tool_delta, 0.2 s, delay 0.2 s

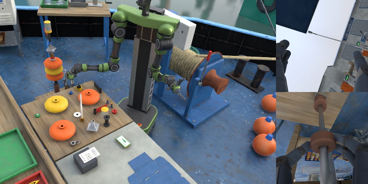R -552 1502 1861, -21 90 -38, 87 -1 -50, 44, tips 0 -30 144, 12 31 146, -12 32 146. L 452 1079 1416, 25 -59 -77, 18 81 -56, 126, tips 0 75 145, 12 -74 147, -12 -74 147. Base. Camera 2178, 6 63 78, 100 -10 0

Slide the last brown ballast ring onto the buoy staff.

R550500601500500500485t500533487i500470490m500469489 L500500500500500500500 B500500500
